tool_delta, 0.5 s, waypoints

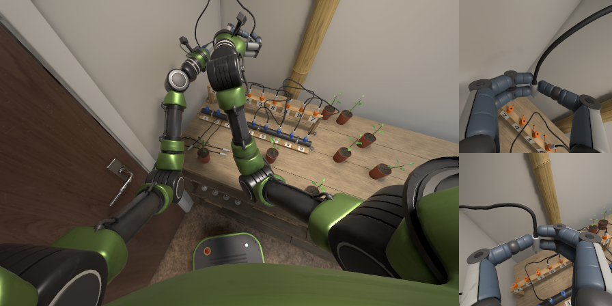R 70 292 604, 59 18 78, 74 27 -62, 5, tips 0 -11 126, 12 10 130, -12 12 130. L -109 395 726, 3 19 98, 87 -49 6, 5, tips 0 10 129, 12 -11 130, -12 -12 131. Base. Camera 1608, 0 86 51, 100 0 0

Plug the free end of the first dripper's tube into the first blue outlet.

R360508585506521491495t500506497i500494497m500493496 L563571524497492503495t500490494i500507496m500509496 B500500500
